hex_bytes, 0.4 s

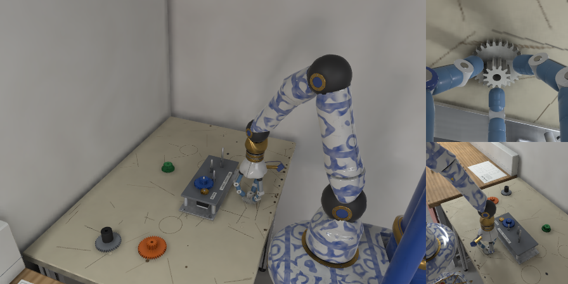R 159 757 907, 1 100 0, -53 0 -85, 34, tips 0 -24 147, 22 13 147, -22 12 147. Base. Camera 785, 2 52 85, 100 -4 0

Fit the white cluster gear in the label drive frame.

7FE7FA812800800800EF78008528007C47E48018547DE801800800800
